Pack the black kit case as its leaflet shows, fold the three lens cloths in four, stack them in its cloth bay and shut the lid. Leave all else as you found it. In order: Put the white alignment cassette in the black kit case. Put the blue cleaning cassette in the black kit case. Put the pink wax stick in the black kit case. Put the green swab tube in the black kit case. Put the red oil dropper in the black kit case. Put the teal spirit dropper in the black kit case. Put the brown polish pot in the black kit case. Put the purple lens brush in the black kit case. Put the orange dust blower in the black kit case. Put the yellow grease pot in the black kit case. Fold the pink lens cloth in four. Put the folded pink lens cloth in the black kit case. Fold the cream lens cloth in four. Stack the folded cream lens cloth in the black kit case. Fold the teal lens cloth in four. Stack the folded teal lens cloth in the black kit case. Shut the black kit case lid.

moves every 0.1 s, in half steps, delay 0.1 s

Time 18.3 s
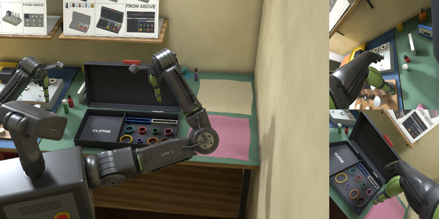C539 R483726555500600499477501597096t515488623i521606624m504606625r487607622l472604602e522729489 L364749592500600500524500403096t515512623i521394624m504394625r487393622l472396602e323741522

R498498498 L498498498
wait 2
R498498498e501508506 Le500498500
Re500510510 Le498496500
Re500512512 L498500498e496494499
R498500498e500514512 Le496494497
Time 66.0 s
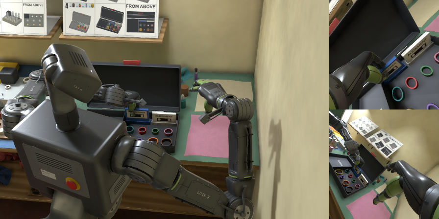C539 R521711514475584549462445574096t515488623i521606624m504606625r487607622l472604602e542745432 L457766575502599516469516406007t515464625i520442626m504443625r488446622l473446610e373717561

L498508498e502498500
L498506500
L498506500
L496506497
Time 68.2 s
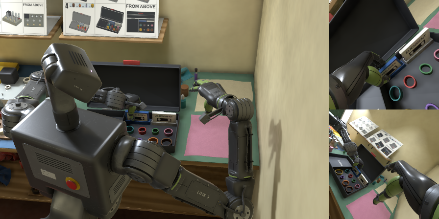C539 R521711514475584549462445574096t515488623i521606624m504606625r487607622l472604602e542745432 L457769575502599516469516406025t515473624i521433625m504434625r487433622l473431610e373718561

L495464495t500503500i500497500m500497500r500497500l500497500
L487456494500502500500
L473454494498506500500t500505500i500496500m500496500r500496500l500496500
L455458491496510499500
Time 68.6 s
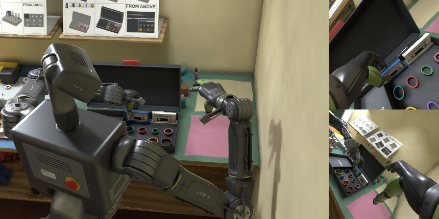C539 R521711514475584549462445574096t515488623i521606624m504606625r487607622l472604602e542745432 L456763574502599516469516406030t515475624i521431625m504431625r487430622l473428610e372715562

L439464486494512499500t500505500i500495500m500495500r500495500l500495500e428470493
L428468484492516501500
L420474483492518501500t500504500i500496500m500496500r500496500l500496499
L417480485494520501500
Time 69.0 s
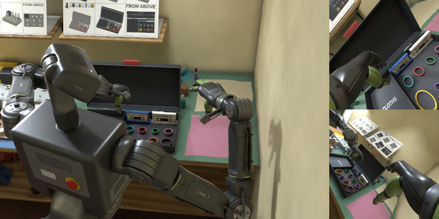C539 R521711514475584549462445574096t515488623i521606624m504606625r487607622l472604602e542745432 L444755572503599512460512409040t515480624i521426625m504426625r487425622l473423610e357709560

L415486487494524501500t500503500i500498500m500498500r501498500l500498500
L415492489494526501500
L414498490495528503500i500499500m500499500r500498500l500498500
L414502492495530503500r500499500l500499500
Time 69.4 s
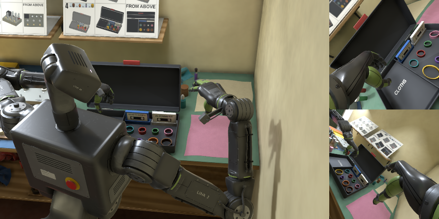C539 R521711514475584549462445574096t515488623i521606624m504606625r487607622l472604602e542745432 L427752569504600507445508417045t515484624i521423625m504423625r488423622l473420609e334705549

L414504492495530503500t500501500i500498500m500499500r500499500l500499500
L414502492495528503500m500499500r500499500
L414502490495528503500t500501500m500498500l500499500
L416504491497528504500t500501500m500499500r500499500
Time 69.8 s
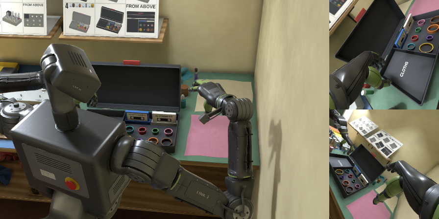C539 R521711514475584549462445574096t515488623i521606624m504606625r487607622l472604602e542745432 L408753567502600503428504430047t515484624i521422625m504422625r488421622l473419609e315701531

L422508492498528502500m500499500r500499500
L431514491498522502500
L439518490500518502500
L449524490500514502500e484494459
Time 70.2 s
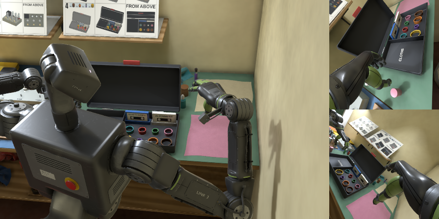C539 R521711514475584549462445574096t515488623i521606624m504606625r487607622l472604602e542745432 L391755565501600500417501445049t515485624i521421625m504421625r488420622l472419609e305697515

L455528489500510502500e486502463
L461526490500508500500e491500468
L467520491500506500500
L477516494500504502500
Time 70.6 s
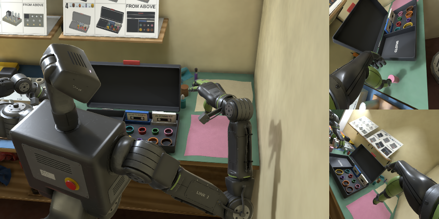C539 R521711514475584549462445574096t515488623i521606624m504606625r487607622l472604602e542745432 L381761563501600500412501452049t515485624i521421625m504421625r488420622l472419609e302696506

L486510496500504502500
L494504497
hold
hold
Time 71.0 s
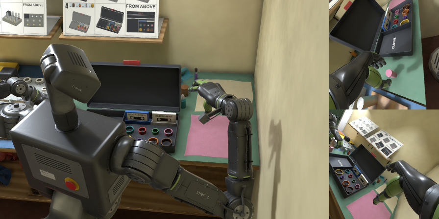C539 R521711514475584549462445574096t515488623i521606624m504606625r487607622l472604602e542745432 L378763562500600500411500455049t515485624i521421625m504421625r488420622l472419609e302696504

hold
hold
L504498501
hold
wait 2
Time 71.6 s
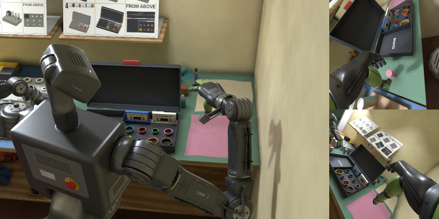C539 R521711514475584549462445574096t515488623i521606624m504606625r487607622l472604602e542745432 L378763562500600500411500454049t515485624i521421625m504421625r488420622l472419609e302696505

L500504498
L500510498t500499500r500501500l500501500
L500518500t501494500i500502500m500501500
L500524500t500498500m500503500r500502500l500502500
L500528500t500495500i500503500m500501500r500502500
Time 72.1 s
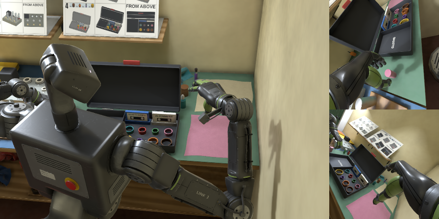C539 R521711514475584549462445574096t515488623i521606624m504606625r487607622l472604602e542745432 L378765562500600500411500455048t515484624i521421625m504421625r488421622l472419609e302696505

L500528500t500501500i500501500m500502500
L500522500l500501500
L500512500
L500504500
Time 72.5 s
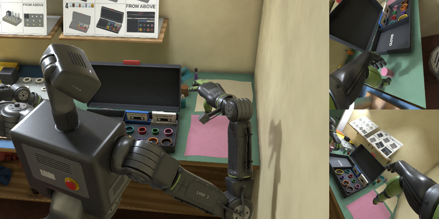C539 R521711514475584549462445574096t515488623i521606624m504606625r487607622l472604602e542745432 L378771562500600500411500455043t515482624i521424625m504423625r488423622l472421609e303696507

hold
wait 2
Lt500495500i500504500m500505500r500505500l500505500
hold
Li500504500r500505500l500505500
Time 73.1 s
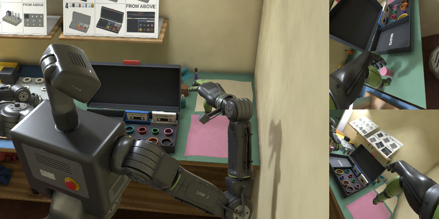C539 R521711514475584549462445574096t515488623i521606624m504606625r487607622l472604602e542745432 L378772562500600500411500455042t515482624i521424625m504425625r488424622l472422609e303696508

Lt500496500i500504500m500505500r500505500l500505500
Lt500496500i500504500r500505500l500505500
Lt500496500i500504500m500504500r500506500l500505500
Lt500496500i500504500m500505500r500505500l500505500
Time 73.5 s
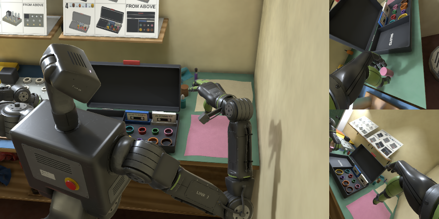C539 R521711514475584549462445574096t515488623i521606624m504606625r487607622l472604602e542745432 L378772562500600500411500455031t515476624i521430625m504431625r488431622l472429609e303696508

Lt500496500i500504500r500505500l500505500
Lt500496500i500504500m500505500r500506500l500505500
Lt500498500i500504500m500505500r500506500l500505500
Lt500497499i500501500m500501500r500503500l500502500
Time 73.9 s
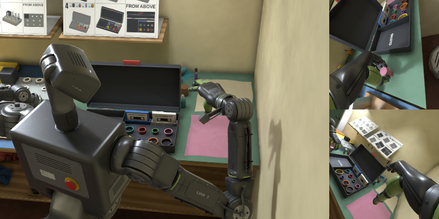C539 R521711514475584549462445574096t515488623i521606624m504606625r487607622l472604602e542745432 L378772562500600500411500455023t515473625i521434625m504436625r488437622l472435609e303696508

Lt501489497i499504499m500501499
Lt501481494i499507498m500503498
Lt501480494i499509497m500505498
Li500511497m500507498l500501500
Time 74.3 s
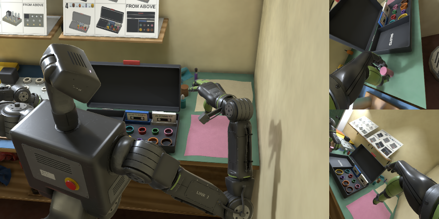C539 R521711514475584549462445574096t515488623i521606624m504606625r487607622l472604602e542745432 L378772562500600500411500455020t515470624i521434625m504436625r488440622l472437609e303696508

hold
Lm501507497
Lm501507497
hold
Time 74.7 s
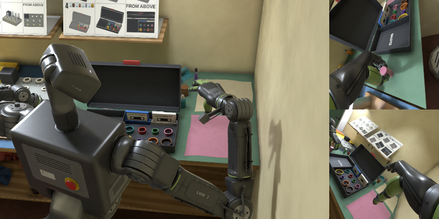C539 R521711514475584549462445574096t515488623i521606624m504606625r487607622l472604602e542745432 L378772562500600500411500455019t515469624i522434625m504436626r488440622l472438609e303696508

hold
L500494498
L500486498
L502472500
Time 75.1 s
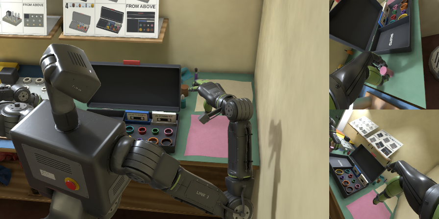C539 R521711514475584549462445574096t515488623i521606624m504606625r487607622l472604602e542745432 L378771562500600500411500455019t515469624i522435625m504436625r488440622l472438609e303696508

L506462501500498500500
L514454502500494500500
L523452506500492500500
L539454508500486500500
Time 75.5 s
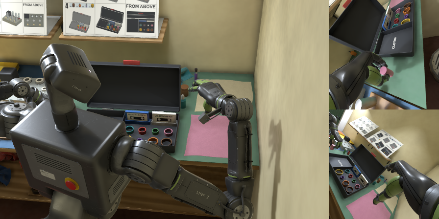C539 R521711514475584549462445574096t515488623i521606624m504606625r487607622l472604602e542745432 L380763563500600500412500452019t515469624i522435625m504436625r488440622l472438609e302696506

L555458511500478500500
L567464511500474500500
L573470510500472500500
L578476506500472500500
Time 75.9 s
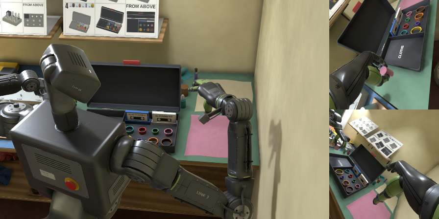C539 R521711514475584549462445574096t515488623i521606624m504606625r487607622l472604602e542745432 L392755565500600500421500439019t515469624i522435625m504436625r488440622l472438609e305697514

L581482503500472500500
L585490497500476500500
L588496496498478500500e572516594
L588496494498478500500e585510592
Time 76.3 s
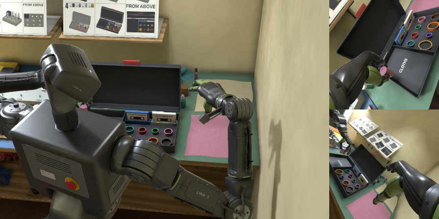C539 R521711514475584549462445574096t515488623i521606624m504606625r487607622l472604602e542745432 L410752565500600500434500425019t515469624i522435625m504436625r488440622l472438609e316701532

L586496493500478500500
L586496493502478500500
L586496493500478498500
L586498491500480498500t502483495i499512496
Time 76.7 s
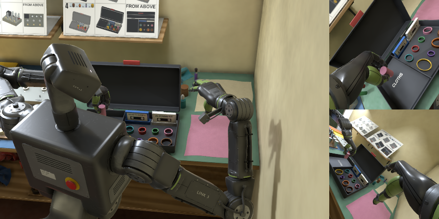C539 R521711514475584549462445574096t515488623i521606624m504606625r487607622l472604602e542745432 L429752564500600500447500415019t515469624i522435625m504436625r488440622l472438609e336704551

L586498491500482500500e610506548
L587500489502486500500e609502538
L583504487502490498500
L583506485500494498500
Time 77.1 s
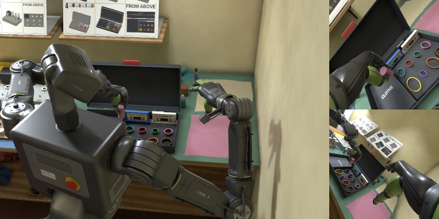C539 R521711514475584549462445574096t515488623i521606624m504606625r487607622l472604602e542745432 L448752563500600500458501409019t515470624i521435625m504436625r488440622l472438609e360706561

L583508485500494498500
L583508487502494498500
L581508487502494498500e592508496
L581506487501496496500e586500491
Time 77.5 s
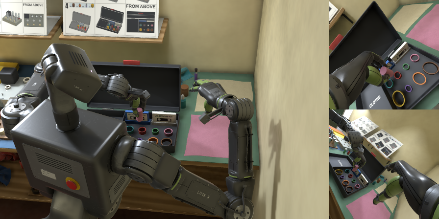C539 R521711514475584549462445574096t515488623i521606624m504606625r487607622l472604602e542745432 L466754560501600501462501407019t515470624i521435625m504436625r488440622l472438609e381708563

L581506485501496496500
L575510486502496498500
L565516488502496498500
L550522492500496498500
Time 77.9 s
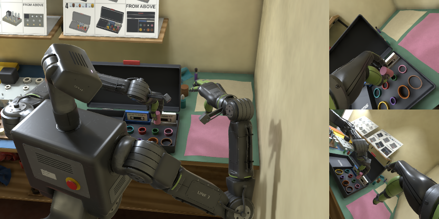C539 R521711514475584549462445574096t515488623i521606624m504606625r487607622l472604602e542745432 L484757557502600502465502406019t515470624i521435625m504436625r488440622l472438609e399709560

L535526493500498498500
L523528496
L512526498
L507520497
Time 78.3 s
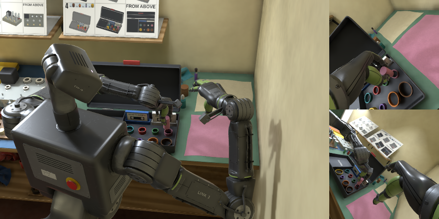C539 R521711514475584549462445574096t515488623i521606624m504606625r487607622l472604602e542745432 L491763556503600502466503406019t515470624i521435625m504436625r488440622l472438609e408713557

L502510498
L500504498
hold
hold
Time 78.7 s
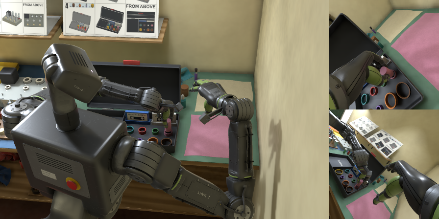C539 R521711514475584549462445574096t515488623i521606624m504606625r487607622l472604602e542745432 L492765556503600502466503406019t515470624i521435625m504436625r488440622l472438609e409715556

hold
hold
hold
L494496499
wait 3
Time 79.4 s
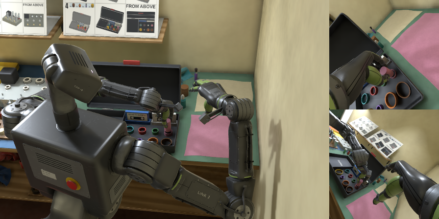C539 R521711514475584549462445574096t515488623i521606624m504606625r487607622l472604602e542745432 L492765556503600502466503406019t515470624i521435625m504436625r488440622l472438609e409715556

hold
L500500498502500500500
L500500498504500501500
L498502498
L498502498
L498504498
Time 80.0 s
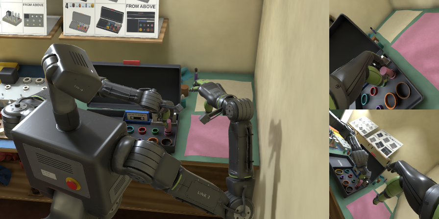C539 R521711514475584549462445574096t515488623i521606624m504606625r487607622l472604602e542745432 L492766556503600504466504406019t515470624i521435625m504436625r488440622l472438609e409715556

L498506500t503483495m500507497e504498499
L496508499
L498508500
L498508500
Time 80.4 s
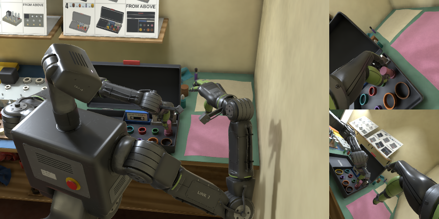C539 R521711514475584549462445574096t515488623i521606624m504606625r487607622l472604602e542745432 L492767556503600504466504406019t516470624i521435625m504437625r488440622l472438609e410715555

L498508498
L496508497
L496508499
L496508499
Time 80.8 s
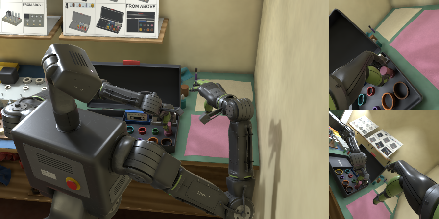C539 R521711514475584549462445574096t515488623i521606624m504606625r487607622l472604602e542745432 L492770556503600504466504406019t516470624i521435625m504437625r488440622l472438609e410717555

L498506500
L498504500t500485496i499510497
Lt501483495i499511497
L498498500
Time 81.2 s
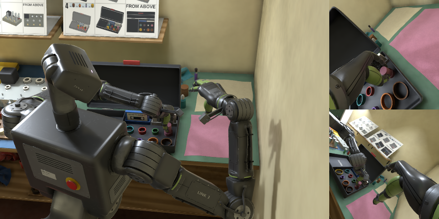C539 R521711514475584549462445574096t515488623i521606624m504606625r487607622l472604602e542745432 L492771556503600504466505406019t516470624i521435625m504437625r488440622l472438609e410717555

Lt501483495
hold
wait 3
Lt500485496i499510497m501505498
Lt500494499i500504499m500502499
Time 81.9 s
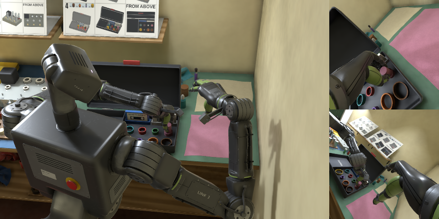C539 R521711514475584549462445574096t515488623i521606624m504606625r487607622l472604602e542745432 L493771556503600504466504406019t516470624i521435625m504437625r488440622l472438609e410717555

Lt500501500i500499500m500499500r500499500l500499500
Lt500503500i500497500m500497500r500497500l500497500
Lt500504500i500495500m500495500r500495500l500495500
L496498499t500508500i500492500m500491500r500491500l500490500
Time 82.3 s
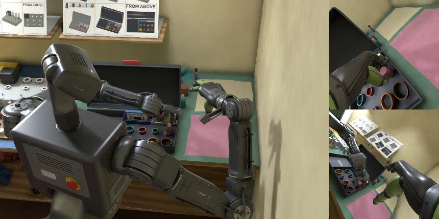C539 R521711514475584549462445574096t515488623i521606624m504606625r487607622l472604602e542745432 L493771556503600504466504406023t516472624i521433625m504435625r488439622l472437609e410717555

Li500494500m500493500r500490500l500490500
Li500497500r500491500l500491500
L498498498t499502500
hold
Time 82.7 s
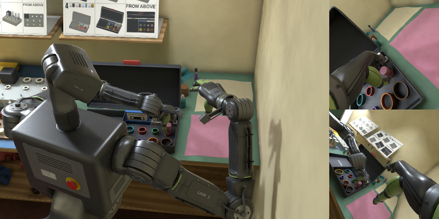C539 R521711514475584549462445574096t515488623i521606624m504606625r487607622l472604602e542745432 L492771556503600504466504406038t516479624i521426625m504427625r488428622l472426609e409717555

hold
hold
L496492499
L496484499
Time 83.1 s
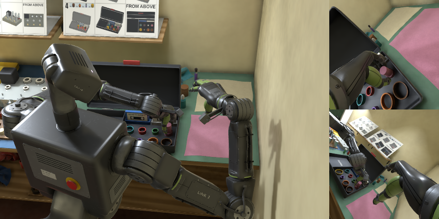C539 R521711514475584549462445574096t515488623i521606624m504606625r487607622l472604602e542745432 L492771556503600504466504406038t515480624i521426625m504427625r488426622l472424609e410717555

L496472499
L492462501
L481456503
L465458507
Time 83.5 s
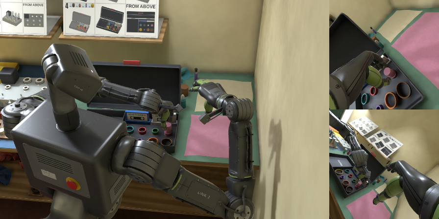C539 R521711514475584549462445574096t515488623i521606624m504606625r487607622l472604602e542745432 L491765556503600504466505406039t515480624i521426625m504427625r488426622l472424609e409715556

L446460512498500502500
L429466513e442480521
L421470516497500504500e432476522
L416472517495500503500
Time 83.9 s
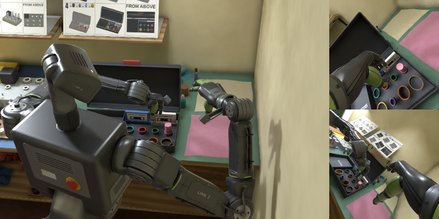C539 R521711514475584549462445574096t515488623i521606624m504606625r487607622l472604602e542745432 L479757558502600503466503406039t515480624i521426625m504427625r488426622l472424609e399711560

L416474517
L414476517498500502500
L414480517
L414486519498498502500e413490498
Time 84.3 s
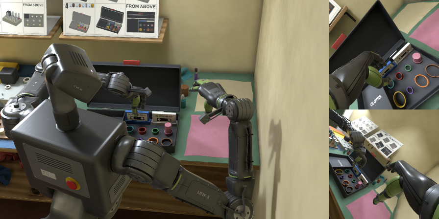C539 R521711514475584549462445574096t515488623i521606624m504606625r487607622l472604602e542745432 L461752562500600501466501406039t515480624i521426625m504427625r488426622l472424609e382708563

L414492519e414488492
L412492518500498500500e411488486
L412494518
L412494518500498500500
